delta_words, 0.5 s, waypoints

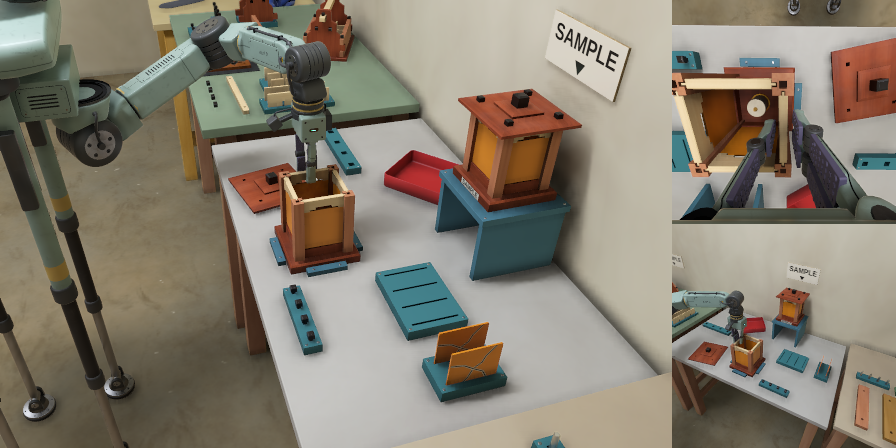R -47 694 1138, 0 100 0, -30 0 95, 21. Base. Camera 859, 1 59 81, 100 -2 0

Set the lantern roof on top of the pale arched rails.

R left 1 up 19 away 2 tipaway 0 open 19 B500500500
